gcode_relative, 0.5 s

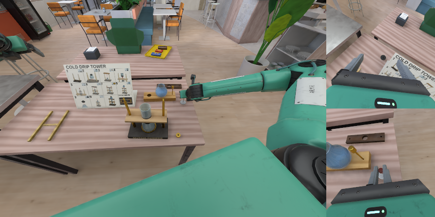R 608 -351 842, 67 -13 -73, -18 -98 1, 14. L 837 416 1123, 72 12 -69, 16 -99 -1, 101. Base. Camera 129 -26 1362, 61 -21 -77, -33 -94 0

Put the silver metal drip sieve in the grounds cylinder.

T1 G91 G1 X-20.0 Y52.1 Z83.1 A0.1 B0.2 C-2.0 S0.0
